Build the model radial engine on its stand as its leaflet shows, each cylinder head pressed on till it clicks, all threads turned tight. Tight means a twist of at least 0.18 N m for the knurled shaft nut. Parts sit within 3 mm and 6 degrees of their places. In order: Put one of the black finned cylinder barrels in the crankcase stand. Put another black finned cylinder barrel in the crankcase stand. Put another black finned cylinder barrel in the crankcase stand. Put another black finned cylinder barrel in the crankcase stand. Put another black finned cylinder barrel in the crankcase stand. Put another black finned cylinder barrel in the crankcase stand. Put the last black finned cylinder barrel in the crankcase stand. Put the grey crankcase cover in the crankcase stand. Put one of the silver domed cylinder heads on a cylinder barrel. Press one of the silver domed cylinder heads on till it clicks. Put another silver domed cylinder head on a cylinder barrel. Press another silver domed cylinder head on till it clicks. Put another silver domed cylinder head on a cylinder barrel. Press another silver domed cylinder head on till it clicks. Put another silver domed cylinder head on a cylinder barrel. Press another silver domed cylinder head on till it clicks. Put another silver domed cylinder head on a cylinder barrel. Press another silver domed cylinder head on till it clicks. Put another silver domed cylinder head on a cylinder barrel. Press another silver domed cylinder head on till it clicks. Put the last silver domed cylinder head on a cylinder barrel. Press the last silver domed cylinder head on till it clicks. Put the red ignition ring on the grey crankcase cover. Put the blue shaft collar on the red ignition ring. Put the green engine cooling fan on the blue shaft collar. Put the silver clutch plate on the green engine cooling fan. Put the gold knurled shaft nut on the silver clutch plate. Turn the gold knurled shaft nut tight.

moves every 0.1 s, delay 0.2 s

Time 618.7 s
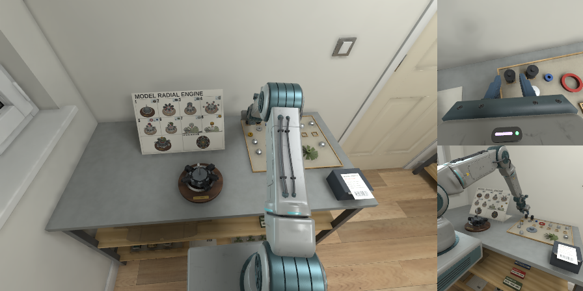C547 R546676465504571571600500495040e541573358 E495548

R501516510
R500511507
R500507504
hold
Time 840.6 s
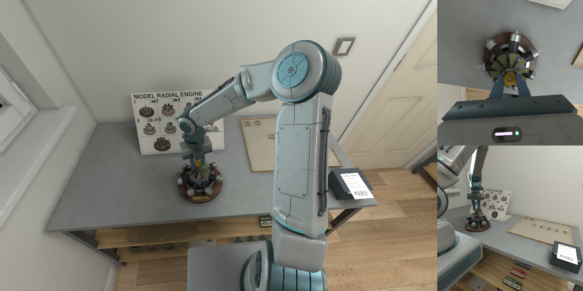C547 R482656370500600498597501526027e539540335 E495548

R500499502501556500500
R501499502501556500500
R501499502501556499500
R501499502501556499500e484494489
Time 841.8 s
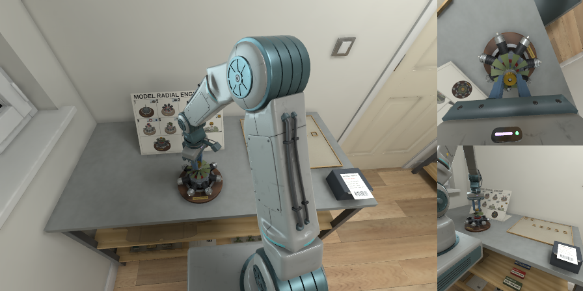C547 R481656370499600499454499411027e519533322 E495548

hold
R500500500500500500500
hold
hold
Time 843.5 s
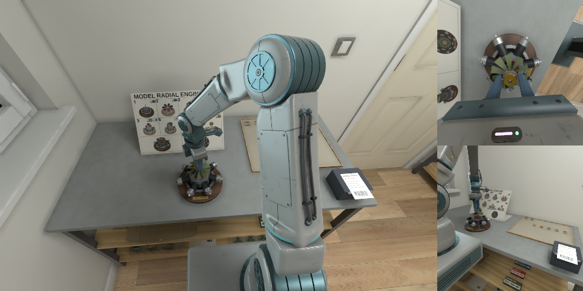C547 R482656370499600499560500420036e529535327 E495548

R501500501500444500500e519509512
R500500500500444499500
R500500501500444499500
R500501500499443500500e519512514
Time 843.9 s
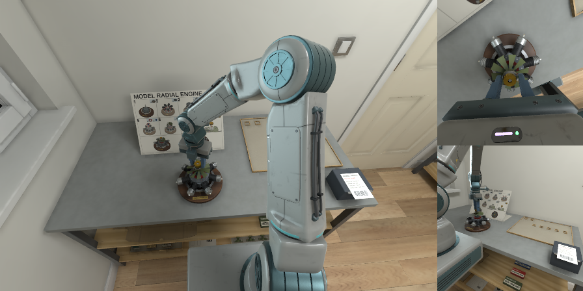C547 R482655370499600499597500478036e534537331 E495548

R501500500499444500500
R501501501499444499500e520514514
R500500500500444499500
R499500500500444500500e519516513
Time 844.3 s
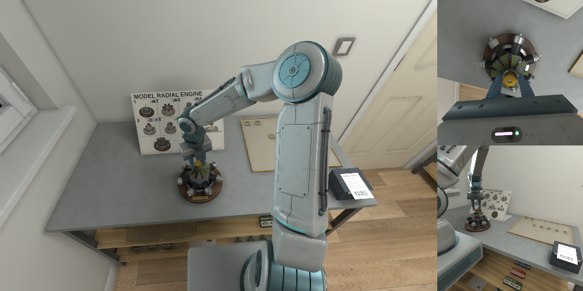C547 R482656370500600499584501555036e542542336 E495548

R500500500500444500500
R501501500499443500500
R500501500499443499500e516519513
R500500500500444499500
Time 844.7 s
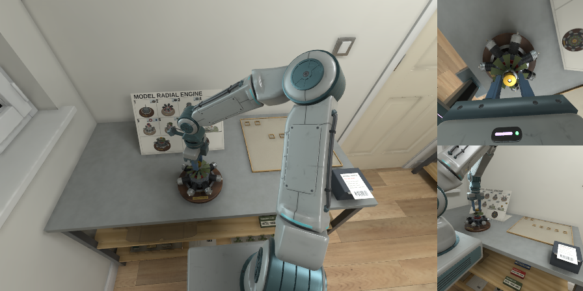C547 R482656370500600500509500600036e551550343 E495548

R500500500500444500500e515520512
R500500500499444500500
R500500500499444500500e513521511
R500500500500443499500
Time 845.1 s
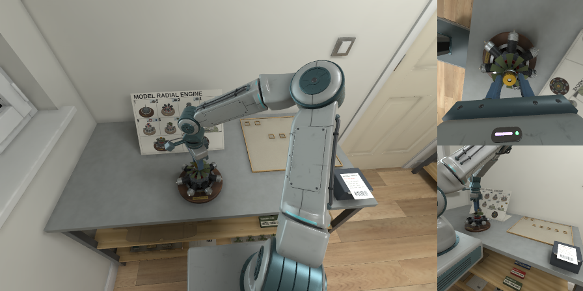C547 R482656370500600500442500581036e556556346 E495548

R500500500500443499500e511521509
R500500500500458500500
R500500501500480500500
hold
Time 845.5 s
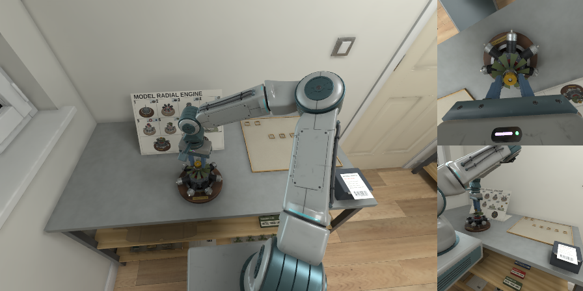C547 R482656370500600499400500506036e562566351 E495548

R499500499500499500484
hold
hold
R501500500500514500500
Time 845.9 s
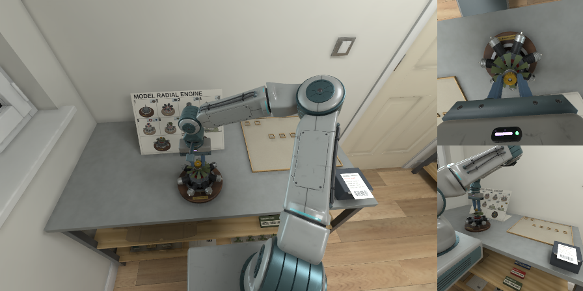C547 R482655370499600500400499496027e562566351 E495548

R501500500500535500500
R501501500500550500490e491484493
R500501499500554500500
R500501500501554500500
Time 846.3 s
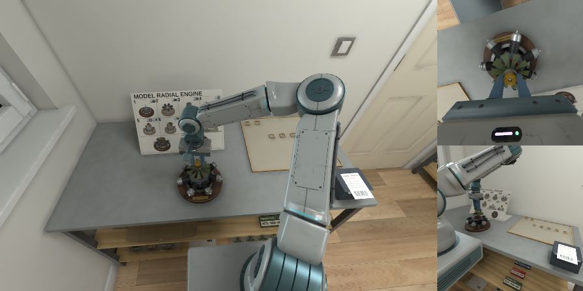C547 R482655370499600499402500518027e560563350 E495548

R500500500501555501500e488481490
R499500500501555501500
R499500500501554501500
R499500500501554500500e485483489
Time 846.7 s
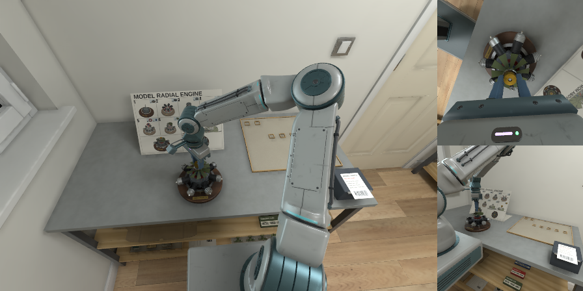C547 R482656370500600499442501581027e556556347 E495548

R499500501501555500500
R499500501501555500500
R499500501502554500500e483484488
R499500502502554500500
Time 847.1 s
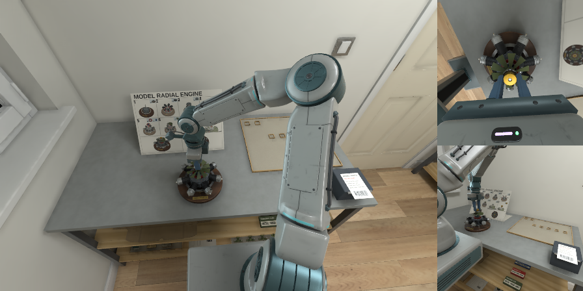C547 R482656370500600498525502597027e548547341 E495548

R499500502501555500500
R499500502501555500500
R499500502502554500500
R499500502502554500500e483489488
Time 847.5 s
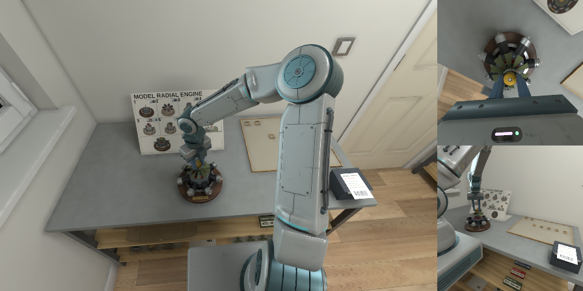C547 R482656370500600498580501559027e543543337 E495548

R500500502501555500500
R500500502501555500500
R500500502501555500500
R501500502501554500500
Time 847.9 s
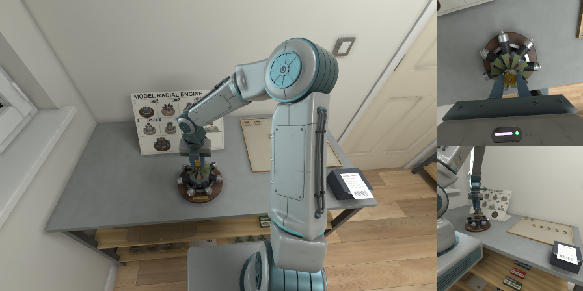C547 R481656370499600498597500476027e534537331 E495548

R502500502501554500500e486494490
R502499502501549500500
R502499501501540500500
R502499501501533500500
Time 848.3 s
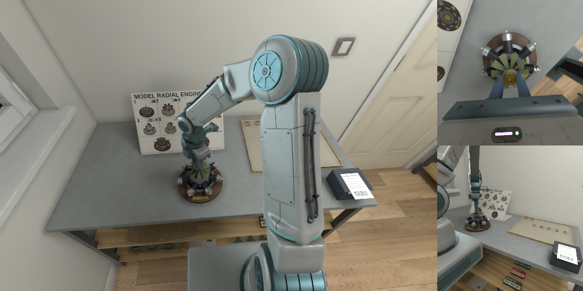C547 R481656370499600499561499421027e529535328 E495548

R502499501500531499500
R502499501500526499500
R500500500500500500500
hold
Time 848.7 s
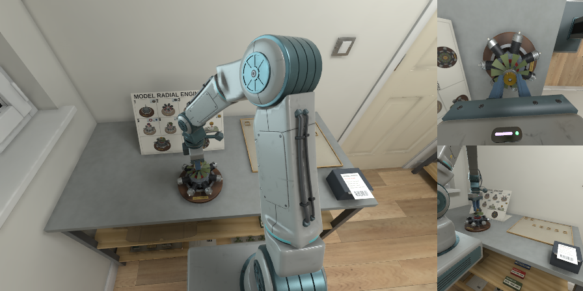C547 R481656370499600499514499401027e525534325 E495548

R500500500
hold
hold
R500500500500500500500
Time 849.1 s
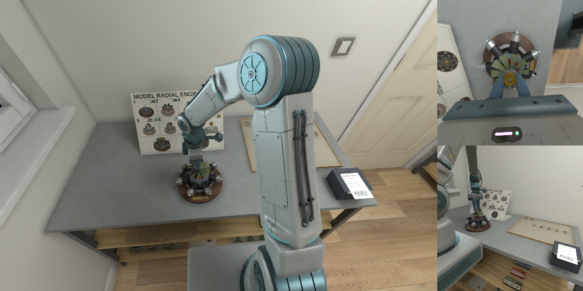C547 R481656370499600499514499401026e524534325 E495548

R500500500500506500500
R500500500500512500500
R500500500500511500500
hold
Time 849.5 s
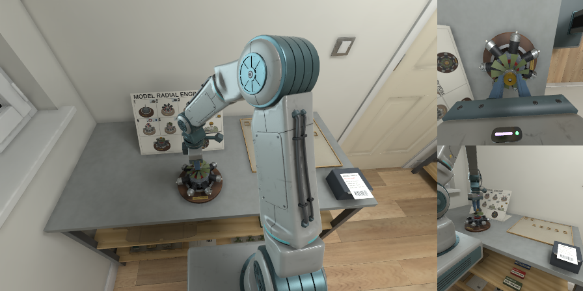C547 R481656370499600499510499400026e524534325 E495548

hold
R500500500500501500510
R500500500500501500509
hold
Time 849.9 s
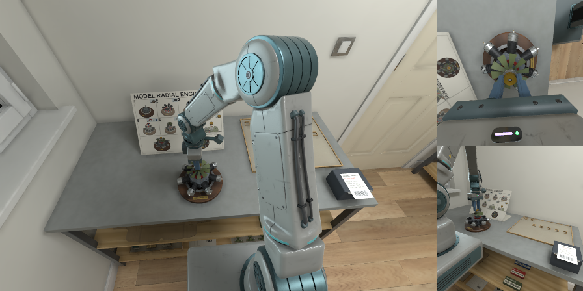C547 R481656370499600499503499400027e523534324 E495548

hold
R501499500500500500507
R501495500
R501489500500499500540
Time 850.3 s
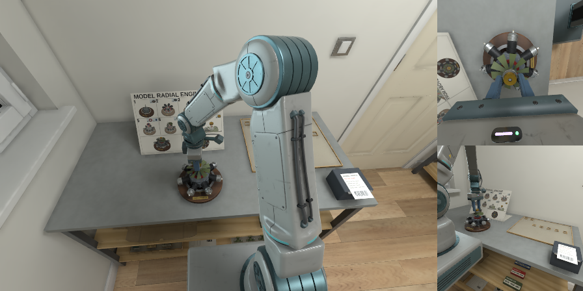C547 R481656370499600499502499400040e523534324 E495548

R503478500500498500540
R509470501500496500537
R524470502500492500500
R538476504500488500500e525488483
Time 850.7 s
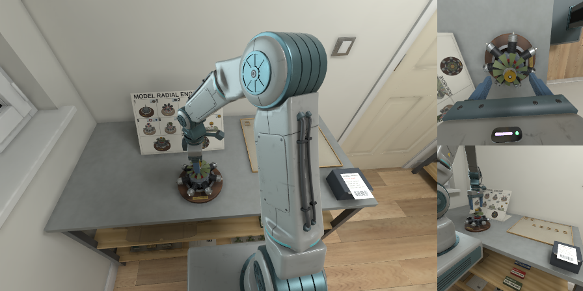C547 R482650370499600499505499400083e524532321 E495548

R550483506499484500500e528491485
R556487507499482499500e527493486
R558489507499481499500
R558490507499481499500
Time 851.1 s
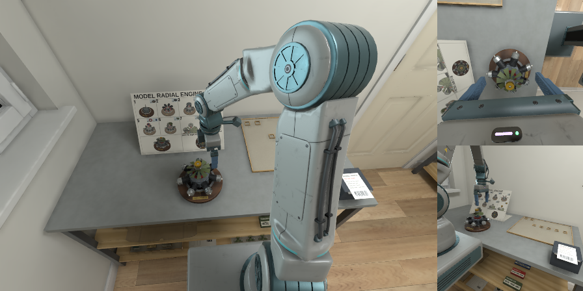C547 R499640372499600499523499403110e533526314 E495548

R558490507499481500500
R557490507500482500500
R556490507500482500500
R552490506500483499500
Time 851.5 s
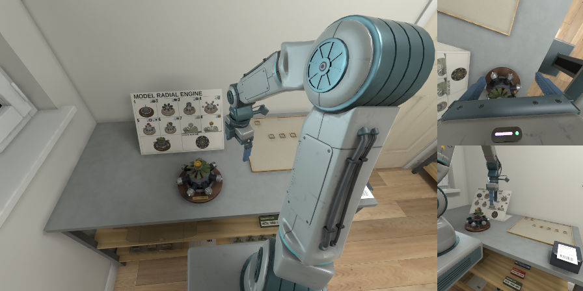C547 R525635376499600499551499414110e545524307 E495548

R540493505499487499500e516500497
R526495503499492499500
R512498502500496500500
hold
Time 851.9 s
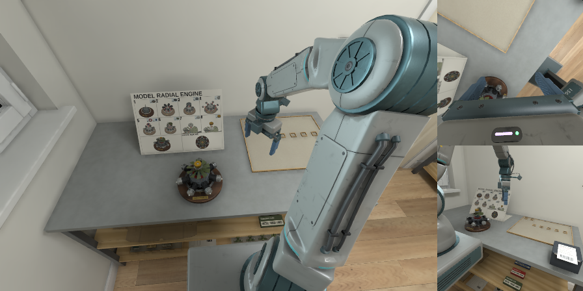C547 R541633377500600498566499424110e549524305 E495548

hold
R500500500
hold
hold
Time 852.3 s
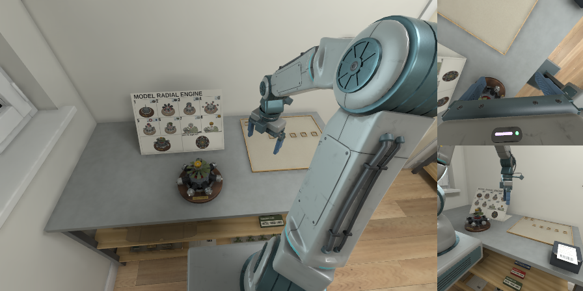C547 R543632378500600499567499426110e551524305 E495548

hold
hold
hold
hold
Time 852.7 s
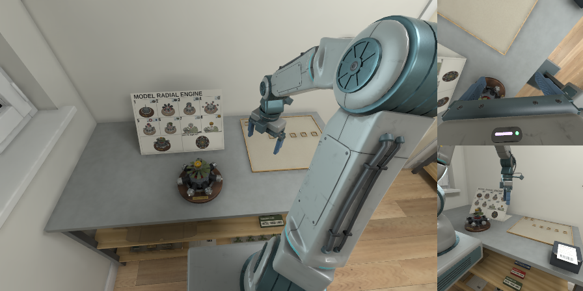C547 R543632378500600499567499426110e551524305 E495548

hold
hold
hold
hold
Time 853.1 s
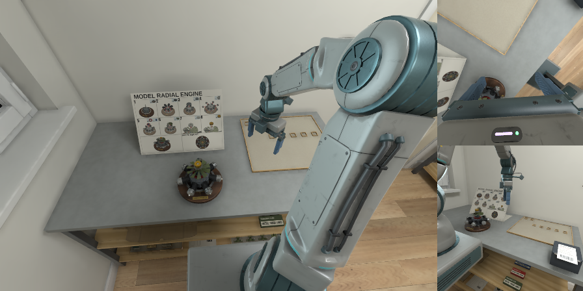C547 R543632378500600499567499426110e551524305 E495548

done
